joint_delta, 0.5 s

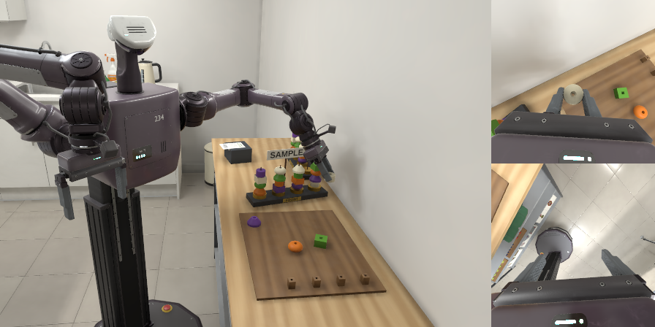R joints 9 137 19 129 -74 53 141, 332 -293 318, 0 0 -100, 0 -100 0, 110. L joints 71 95 -67 111 -62 -14 -64, 501 483 172, 56 13 -82, 22 -98 0, 35. Torso joints 728. Base. Camera 994 -640 702, -57 73 -38, 78 62 3

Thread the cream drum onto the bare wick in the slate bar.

R499499500501501498501500 L566608482473445519535465 T501 B500500500
